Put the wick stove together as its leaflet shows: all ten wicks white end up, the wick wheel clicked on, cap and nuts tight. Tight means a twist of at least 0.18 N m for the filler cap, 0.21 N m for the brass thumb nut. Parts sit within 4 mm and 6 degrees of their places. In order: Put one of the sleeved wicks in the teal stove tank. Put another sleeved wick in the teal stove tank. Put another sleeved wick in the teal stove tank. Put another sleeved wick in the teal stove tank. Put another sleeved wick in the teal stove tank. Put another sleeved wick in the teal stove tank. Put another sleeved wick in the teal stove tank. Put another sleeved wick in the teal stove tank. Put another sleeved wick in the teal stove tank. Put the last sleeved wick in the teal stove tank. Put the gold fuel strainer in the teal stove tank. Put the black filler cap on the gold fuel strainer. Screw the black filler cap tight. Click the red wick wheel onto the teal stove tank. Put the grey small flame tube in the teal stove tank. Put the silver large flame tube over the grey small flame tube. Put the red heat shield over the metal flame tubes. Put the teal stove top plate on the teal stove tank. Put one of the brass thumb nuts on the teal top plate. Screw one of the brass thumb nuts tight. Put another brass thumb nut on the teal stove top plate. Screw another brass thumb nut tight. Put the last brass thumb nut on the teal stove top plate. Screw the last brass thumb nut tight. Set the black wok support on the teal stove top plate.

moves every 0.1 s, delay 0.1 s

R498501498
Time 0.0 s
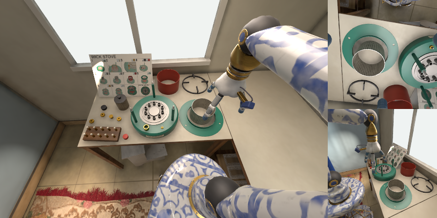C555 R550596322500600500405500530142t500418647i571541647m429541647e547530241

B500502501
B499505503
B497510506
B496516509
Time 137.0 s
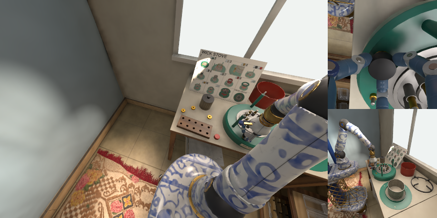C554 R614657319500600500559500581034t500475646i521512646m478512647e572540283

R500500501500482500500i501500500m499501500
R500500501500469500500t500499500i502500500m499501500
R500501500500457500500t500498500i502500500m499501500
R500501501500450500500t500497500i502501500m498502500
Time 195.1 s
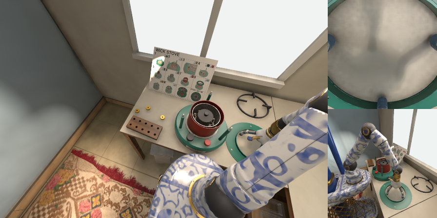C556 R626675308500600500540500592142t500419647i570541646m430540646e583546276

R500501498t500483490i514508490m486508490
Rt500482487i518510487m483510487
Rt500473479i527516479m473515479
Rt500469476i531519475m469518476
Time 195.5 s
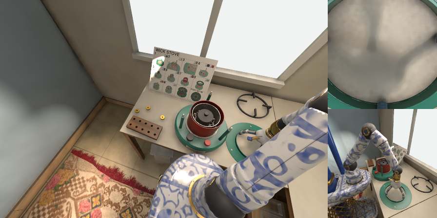C556 R626675308500600500540500591142t500415641i573541644m427542643e583546276

R499500498500501500500t500466474i534521471m466520471
R499500498t500463471i537523464m463522465
Rt500461468i539525457m460524458
Rt500460466i542527451m457526451
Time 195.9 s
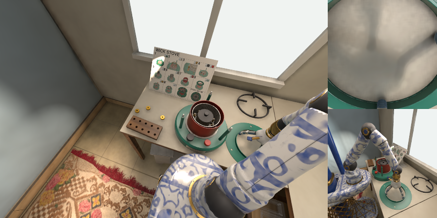C556 R626675308501600501541499591142t500413638i573540647m428541647e583546276

Rt500458465i544529445m455528445
Rt500457463i544529444m454528443
R500500498t500455461i544530443m454528443
R501494498
R503486497t500454460
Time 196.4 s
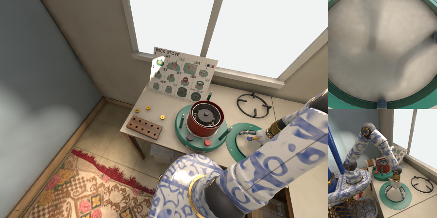C556 R626674307500600500541499591142t500413637i573540647m427540647e582545276

R507476494t500454459m454529442
R510468492t500454458i545531442m454529442
R508459494t500454458i545531442
R504451496t500455459i545531442
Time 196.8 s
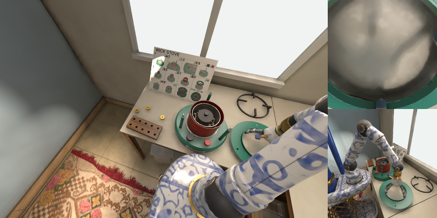C556 R630660305500600500541500591142t500412637i573539647m427540647e577540270

R502446497t500455459i545532442m455530442
R500445498t500455459
R496447500t500455459i544532442
R491448502t500454459
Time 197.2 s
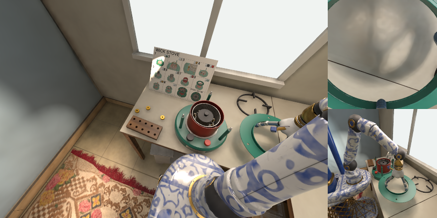C556 R630636305500600500541500591142t500413637i573540647m427540647e567534262

R483451505
R473456509t500454459m455530442
R464464513
R458472515t500454459i544532442m455531442
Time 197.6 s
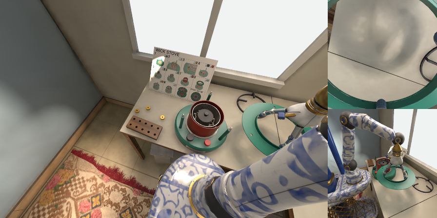C556 R621618309500600500541500591142t500412638i573540647m427540647e559531256

R455479516m455531442
R452485517t500454459
R450490518i544533442
R449493519i544533442
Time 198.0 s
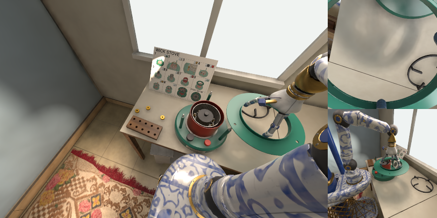C556 R598610317501600500541500591142t500413638i573540647m427540647e548528248

R449496519t500454458i544533442m456531442
R448497519t500454459
R448498519t500454459
R449498518t500454459
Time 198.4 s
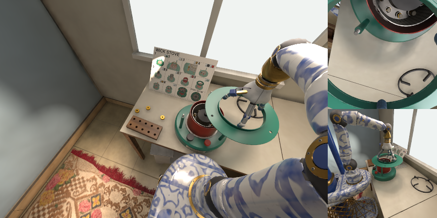C556 R576609326500600500541500591142t500414638i573541646m427541646e544528246

R452500517501500501500t500454459
R457502515t500454459
R465504512t500454459
R474507509t500454459i544532442
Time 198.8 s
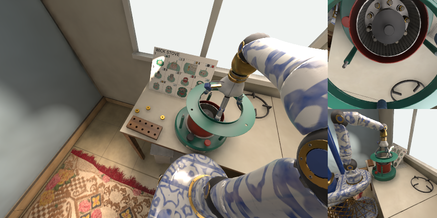C556 R557609333500600500542500591142t500414637i573541646m427541646e544528248

R485510504t500453459
R494509500t500453459m456531442
R499505499t500453459m456531442
Rt500453459i543532442m456531442
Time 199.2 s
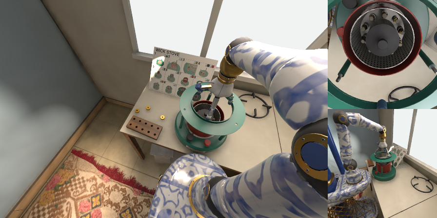C556 R554613334500600500542500591142t500414638i573541646m427541646e544528250

Rt500453459m456531443
hold
R499499498
Rt500452458m456530443
hold
Rt500452459i543531443
Ri543531443
Rt500452459i543531443
Ri543531443m456529443
Rt500452458i543531443
Rt500452458i543531443
Rt500452458i543531443
Rt500452458i543531443
Rt500452458i543531443m456529443
Rt500452458i543530443
Rt500452458
Rt500452458
Rt500452458
Rt500452458
R499500498t500452458
R499502498500499499500t500452458
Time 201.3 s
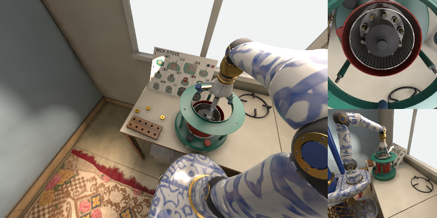C556 R554614334500600500541500591142t500415638i573543646m427543646e544528250

R499508498t500452458
R500515498500499500500t500452458
R500516498t500452458i544530443
R500513498t500452458
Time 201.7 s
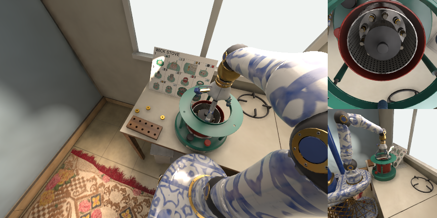C556 R554620334500600500540500592142t500415638i573543646m427543646e544529252

R499507498t500452458
Rt500452458m456528443
Rt500452458
Rt500452458
Rt500452458
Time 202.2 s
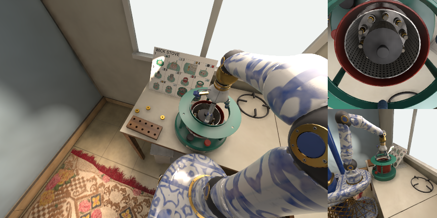C556 R554622334500600500540500592142t500415638i573543646m427543646e545529253

Rt500452458
R500500499t500452458
R500501499t500452458
R500502498t500452458
R499503498t500452458
R499503498t500452458
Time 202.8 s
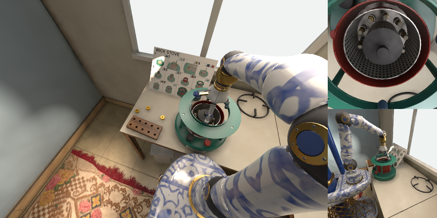C556 R554623334500600500540500592142t500415638i573542646m427543646e545529253

R499503498t500452458
R500503498t500452458i544530443
R500504498t500452458
R500504498t500452458
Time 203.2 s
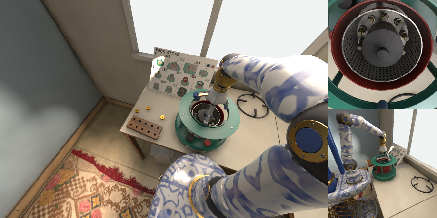C556 R554625334500600500540500592142t500415638i573542646m427543646e545529254

R499503498t500452458m455528443
R499503498t500452458i544530443
R499503499t500452458
R500503499t500452458i544530443
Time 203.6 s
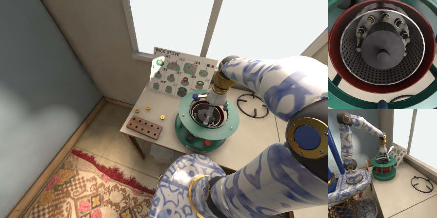C556 R554627334500600500540500592142t500415638i573542646m427543646e545529255

R500504498t500452458i544530443
R499503498t500452458i544530443
Rt500452459i544530443
Ri544530443
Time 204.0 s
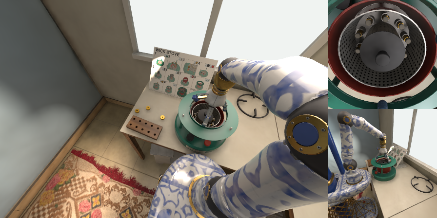C556 R553628334500600500540501592142t500415638i573542646m427542646e546529256

Rt500452459i544530443
Ri544530443
Rt500477489i523513483m478513483
Rt500479490i521512484m479512484
Rt500484496i515509489m485509489
Rt500495503i506505495m493504495
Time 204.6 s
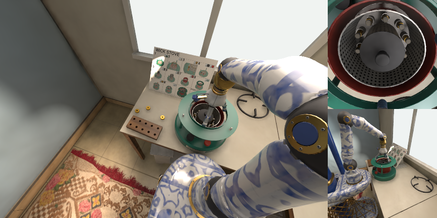C556 R554628334500600500540500592142t500414639i573540648m428541648e546529256

Rt500503506i500502498m499501498
Rt500505505i499501499m501500499
Rt500504503i499501498m501500498
Ri501501498m499501498
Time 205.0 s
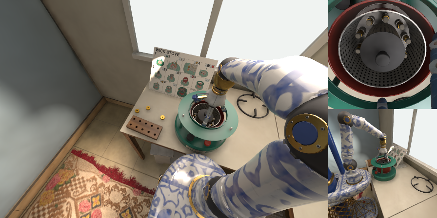C556 R553628334500600500540501592142t500416646i569540649m431540649e546529256

hold
Rt500501500i502501498m498501498
Rt500507500i496497499m504498499
R500499498t500512500i490494499m510495499
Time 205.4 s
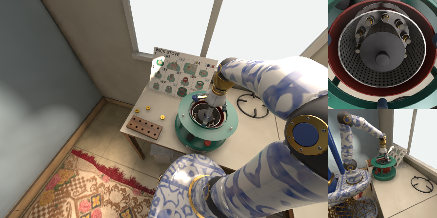C556 R553628334500600500540500592142t500418647i570541647m430540647e545529256

R500494498t500512500m509495500
R500488498t500510499i491495499m509495499
R498480499500499500500t500506500i490494500m509494500
R495471500500497500500t500505500i489494500m509494500
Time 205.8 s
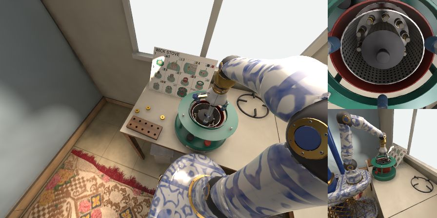C556 R554624334500600500540500592119t500433646i559534646m441534647e545529253

R484468503500493500500t500505500i489494500m510494500
R470472508500488500500t500506500i489494500m510494500
R459484511500484500500t500507500i489494500m510495500
R454497512500483500500t500508500i489494500m510494500
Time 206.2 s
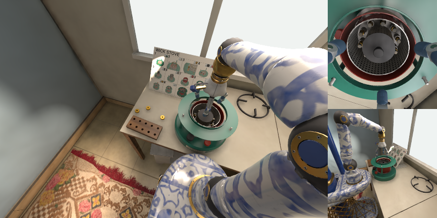C556 R544612337500600500527500596096t500439647i546527646m453527647e543529253

R452506513500483500500t500509500i490494500m510494500
R453512513500483500500t500509500i490494500m510494500
R454515513500483501500t500509500i490494500m511494500
R454517512500483501500t500509500i490494500m511494500
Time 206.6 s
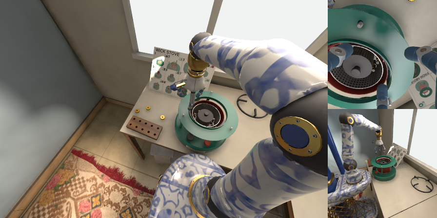C556 R523615343501600500500500600071t500450647i534520647m464521647e542531263

R455519512501483501500t500512500i491495500m511494500
R455520512501483501500t500512500i496497500m505497500
R455519512501483501500t500512500i497498500m504498500
R455519513501484500500t500506500
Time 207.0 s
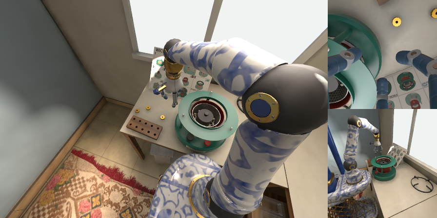C556 R503623349501600500474501597048t500463647i525514647m474515647e538536277

R455519512501484500500t500503499i493496498m508496498
R456520512500483501500t500502500i499500500m501499500
R457521512500483501500i498499499m502498499
R456522512501483501500t500507498i494497497m506496497
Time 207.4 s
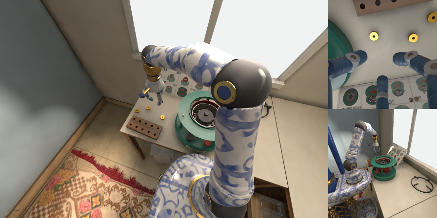C556 R483631355501600499451501587038t500468646i522512646m478513646e529545291

R457524512501483501500t500502500i502501500m498501500
R460527511501483500500t500502500i499499500m501500500
R463531511501483500500t500500501i505503502m495503502
R465534510501484501500
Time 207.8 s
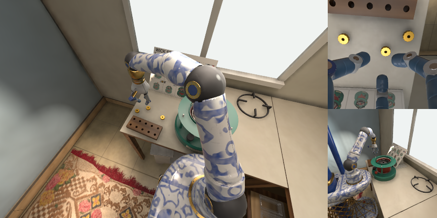C556 R465642360501600499430501571035t500472646i521512645m479512646e518558302

R471537508501484501500
R478540505501484500500
R486537503502489500500
R493532501502495501500
